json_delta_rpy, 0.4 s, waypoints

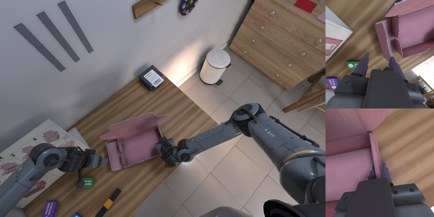R 359 -80 28, 56 -4 -83, -7 -100 0, 13. L 362 250 140, 0 -12 -99, -51 -86 10, 58. Base. Camera 212 -21 927, 34 -14 -93, -38 -93 0

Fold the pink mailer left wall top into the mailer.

{"right": {"position": {"x": 1.8, "y": -0.4, "z": -3.9}, "rotation": {"roll": -0.3, "pitch": -1.0, "yaw": -0.1}, "grip": 0.04}, "left": {"position": {"x": 13.8, "y": 33.5, "z": -21.2}, "rotation": {"roll": -13.8, "pitch": 6.1, "yaw": 25.2}}, "base": {"forward": -0.6, "left": 0.1, "turn_left": 0.0}}
